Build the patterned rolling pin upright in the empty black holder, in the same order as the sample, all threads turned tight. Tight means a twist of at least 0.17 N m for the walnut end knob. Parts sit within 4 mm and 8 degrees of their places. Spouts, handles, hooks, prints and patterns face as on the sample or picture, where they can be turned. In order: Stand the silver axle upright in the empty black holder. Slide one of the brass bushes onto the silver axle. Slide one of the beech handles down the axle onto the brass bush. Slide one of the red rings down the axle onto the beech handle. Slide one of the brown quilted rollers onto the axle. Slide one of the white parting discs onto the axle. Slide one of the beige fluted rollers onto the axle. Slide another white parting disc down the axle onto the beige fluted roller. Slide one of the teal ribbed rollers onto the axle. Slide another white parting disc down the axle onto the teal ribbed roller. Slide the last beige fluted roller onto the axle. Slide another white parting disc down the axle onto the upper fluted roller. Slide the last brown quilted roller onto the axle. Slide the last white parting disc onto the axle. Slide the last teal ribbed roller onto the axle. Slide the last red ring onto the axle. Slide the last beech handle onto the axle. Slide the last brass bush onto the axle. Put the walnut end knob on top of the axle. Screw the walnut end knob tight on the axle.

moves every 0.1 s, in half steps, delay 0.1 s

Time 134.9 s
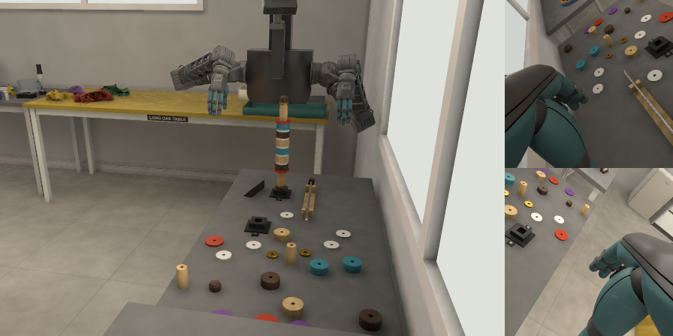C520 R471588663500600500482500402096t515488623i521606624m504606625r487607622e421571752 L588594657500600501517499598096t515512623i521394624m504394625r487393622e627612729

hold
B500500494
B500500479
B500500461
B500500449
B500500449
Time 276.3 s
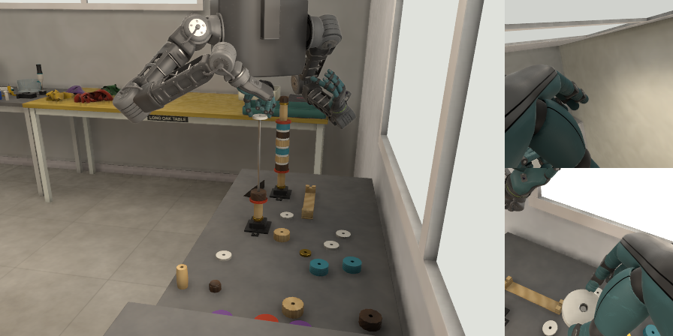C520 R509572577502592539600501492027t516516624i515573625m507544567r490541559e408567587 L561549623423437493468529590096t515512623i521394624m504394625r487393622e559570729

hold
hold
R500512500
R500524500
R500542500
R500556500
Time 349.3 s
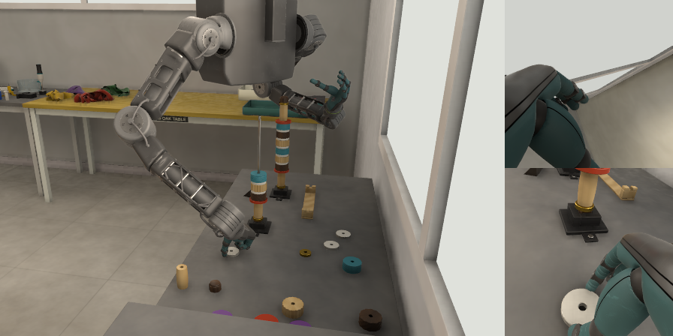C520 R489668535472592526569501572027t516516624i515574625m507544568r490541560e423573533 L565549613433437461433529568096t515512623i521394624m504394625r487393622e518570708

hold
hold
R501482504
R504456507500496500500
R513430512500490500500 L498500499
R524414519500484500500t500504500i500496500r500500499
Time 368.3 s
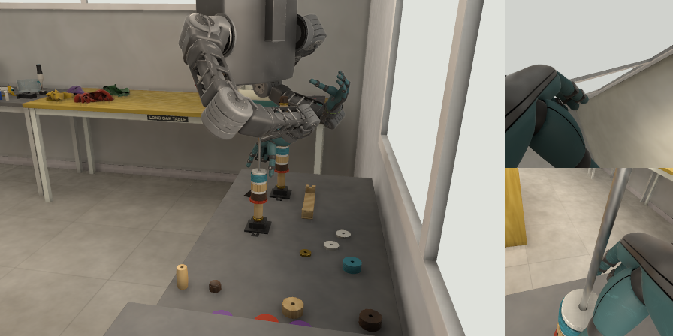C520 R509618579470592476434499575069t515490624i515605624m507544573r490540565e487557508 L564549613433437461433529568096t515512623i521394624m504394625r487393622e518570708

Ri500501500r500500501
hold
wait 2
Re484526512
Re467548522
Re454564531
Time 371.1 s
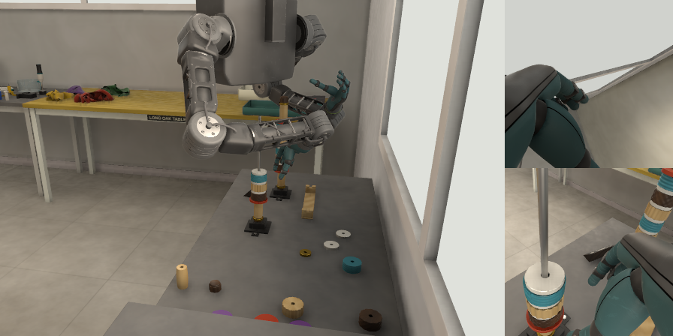C520 R525620574462592496487499599039t515510625i515585626m506544574r490540565e469573516 L564549613433437461433529568096t515512623i521394624m504394625r487393622e518570708

R510514461500536500500
R511514459500536500500
R511514457500536500500
R512514456498536499500
R511514451498536499500
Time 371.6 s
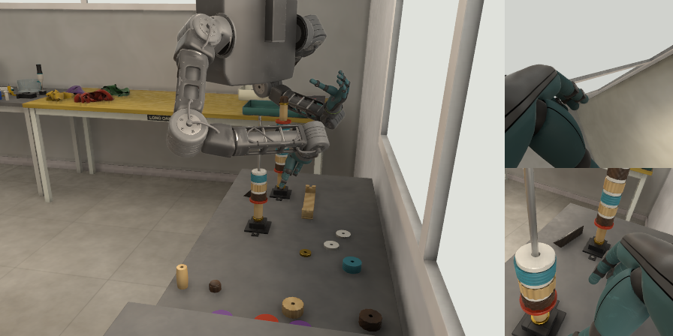C520 R528624564462592509521499598043t515507624i515587625m506544574r490540566e458571514 L564549613433437461433529568096t515512623i521394624m504394625r487393622e518570708

R511516449501536498500
R512518445501536498500
R514518442500536500500
R513520437500536500500
R512520433500536500500
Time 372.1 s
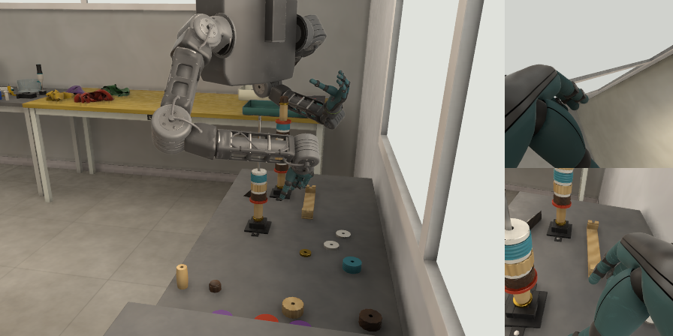C520 R532628550468592521552499585044t515507624i515587625m506544574r490540566e450568513 L564549613433437461433529568096t515512623i521394624m504394625r487393622e518570708

R510520430500536500500
R511522426500536500500
R508522423500536500500
R505522421498536499500
R503522420498536499500
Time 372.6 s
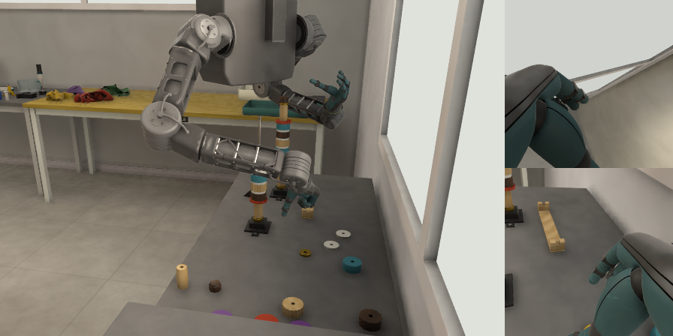C520 R534634530476592530578499563044t515507624i515587625m506544574r490540566e445566513 L564549613433437461433529568096t515512623i521394624m504394625r487393622e518570708

R503524420500536500500e488490497
R499524419500536500500
R497522418498536499500
R494522422498538499500
R491522425500538500500
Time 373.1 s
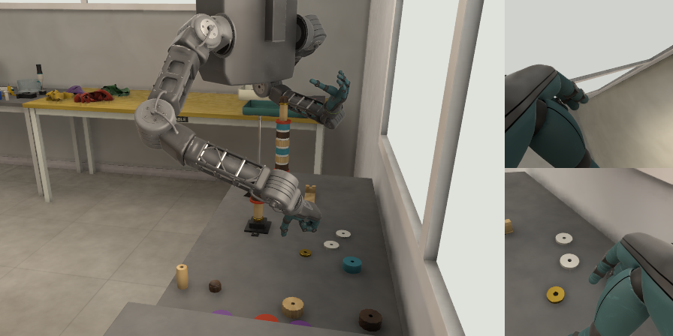C520 R535640508488593536594499533044t515507624i515587625m506544574r490540566e442565513 L564550613433437461433529568096t515512623i521394624m504394625r487393622e518570708

R489520425500536500500
R489520425500536500500
R488522428500536500500
R486522428498536499500
R486522428498536499500
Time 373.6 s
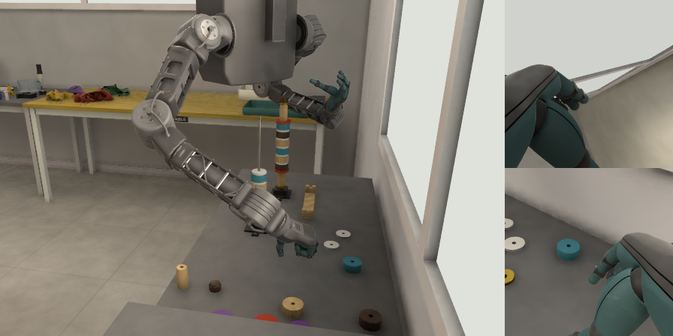C520 R532646488501592539600499499044t515507624i515587625m506544574r490540566e441566514 L564549613433437461433529568096t515512623i521394624m504394625r487393622e518570708

R486522430500536500500
R483526431500536500500
R481528431500536500500
R483534431500536500500
R486536436498534501500
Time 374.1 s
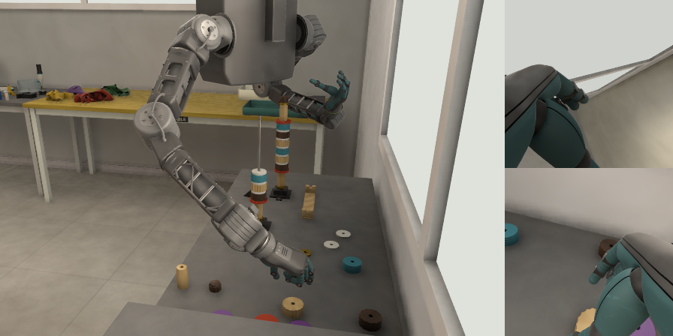C520 R527652469514592536594499466044t515507624i515587625m506544574r490540566e444569516 L564549613433437461433529568096t515512623i521394624m504394625r487393622e518570708

R489534456498526501500
R492526475500514500500
R498514491
R501504498
hold
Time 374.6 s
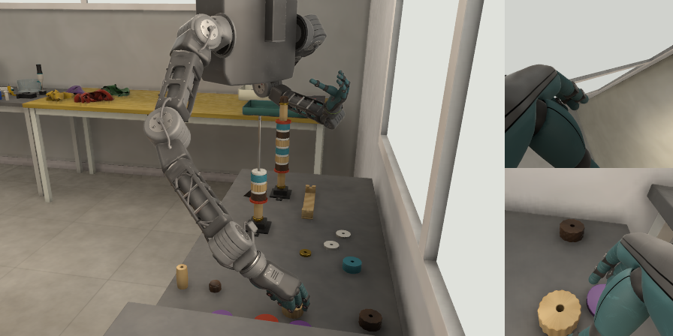C520 R526659460519592534587499452044t515507624i515587625m506544574r490540566e449571516 L564549613433437461433529568096t515512623i521394624m504394625r487393622e518570708

hold
hold
R505504505
R507512512e500498500
R511520522e501502504
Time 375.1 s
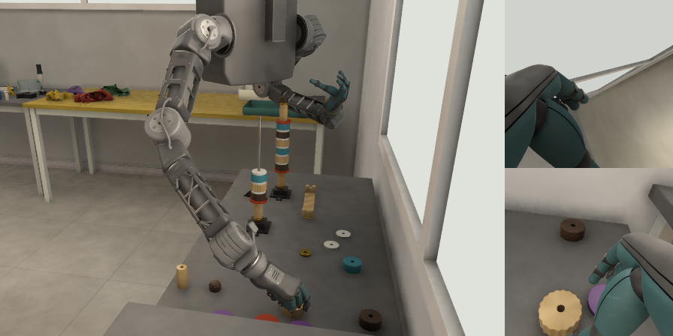C520 R526660462519592534588499452044t515507624i515587625m506544574r490540566e449571516 L564549613433437461433529568096t515512623i521394624m504394625r487393622e518570708

R510524523498502501500
R510526523
R507524519
R506518508
R503512503
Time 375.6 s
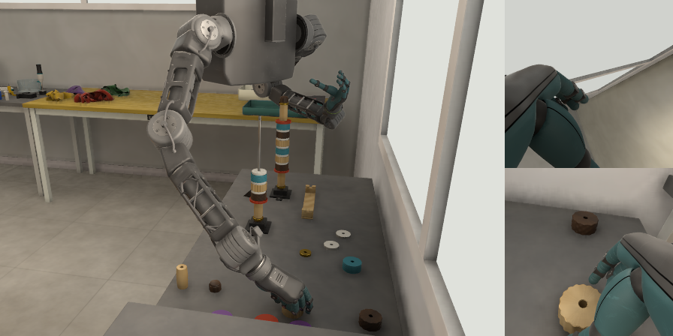C520 R529666467519593532587499451044t515507624i515587625m506544574r490540566e451574519 L564549613433437461433529568096t515512623i521394624m504394625r487393622e518570708

R502506501
hold
R498500499
hold
hold
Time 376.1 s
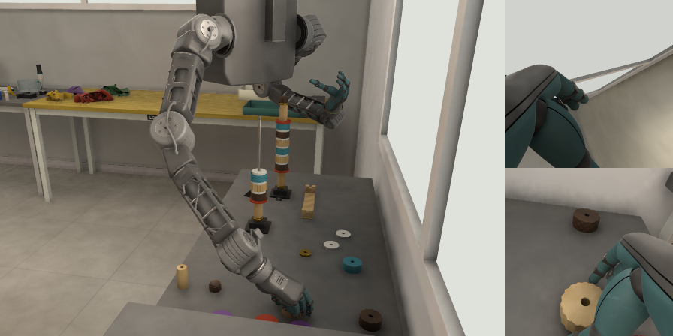C520 R529667467519593532587499451044t515507624i515587625m506544574r490540566e451574519 L564549613433437461433529568096t515512623i521394624m504394625r487393622e518570708

hold
Rt500506500i500494500
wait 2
Rt500504500i500495500
Rt500503500i500495500
Rt500503500i500495500
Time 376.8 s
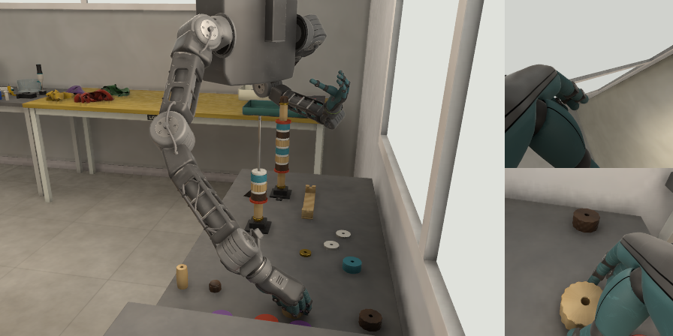C520 R529667467519593532587499451034t515513624i515580625m506544574r490540566e451574519 L564549613433437461433529568096t515512623i521394624m504394625r487393622e518570708

Rt500499500i500499500
Rt500504500i500495500m501500499r500500499
Rt501509499i501491499m501500497r500500497
Rt501512499i501489499
Rm500500497r500500497
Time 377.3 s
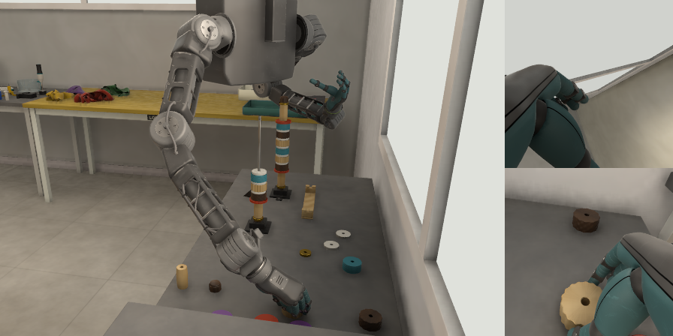C520 R529667467519593532587499451031t515514624i515577625m507544573r490540564e451574519 L564549613433437461433529568096t515512623i521394624m504394625r487393622e518570708

Rt500513498i501488498m500500497r500500497
Rm500500497
Rm500500497r500500497
hold
R501488502500498500500m500500497r500501497
R501468504500494500500
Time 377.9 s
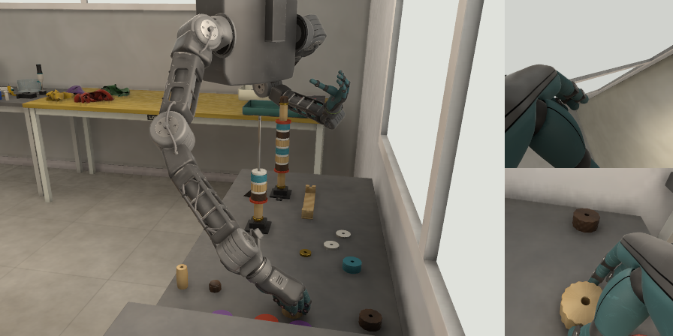C520 R529667467519593532587499451031t515515624i515577625m507544568r490541560e451574519 L564549613433437461433529568096t515512623i521394624m504394625r487393622e518570708

R500448515500486500500
R501436529500474500500m500500497r500501498
R499436541502466501500
R501442544502464501500
R503448544501464498500m500501499r500501499
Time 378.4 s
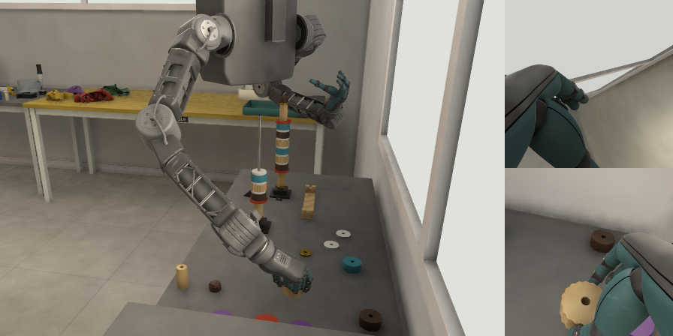C520 R529652474511593536595500470031t515515624i515577625m507544564r490542556e441567515 L564549613433437461433529568096t515512623i521394624m504394625r487393622e518570708

R502452546501464498500
R502456548502464501500
R502458548502464501500
R503456551502464501500e495480486
R500456554502464501500
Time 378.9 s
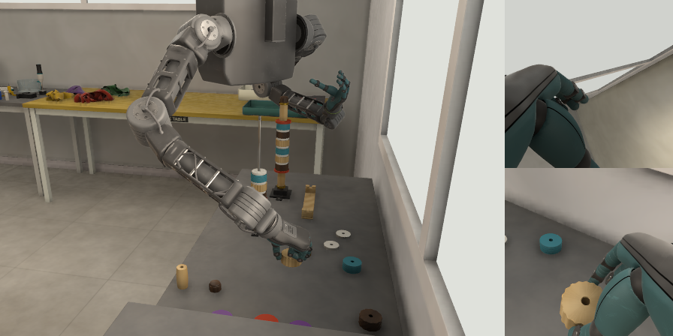C520 R529640487499593538600500503031t515515624i515577625m507545563r490543556e438562513 L564549613433437461433529568096t515512623i521394624m504394625r487393622e518570708

R500454554500464500500
R501454558500464500500
R502450563502464501500
R501448565502464499500
R500444568502466501500
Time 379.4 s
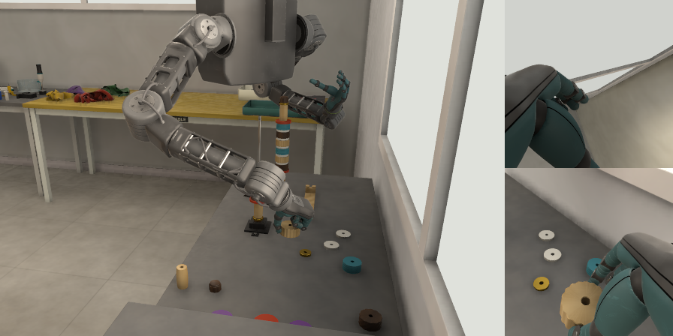C520 R529627503486593535593500536031t515515624i515577625m507545563r490543556e437558510 L564549613433437461433529568096t515512623i521394624m504394625r487393622e518570708

R501440575502466501500
R500438577500464500500
R499436581500464500500
R499434581502464501500
R499434582502464501500
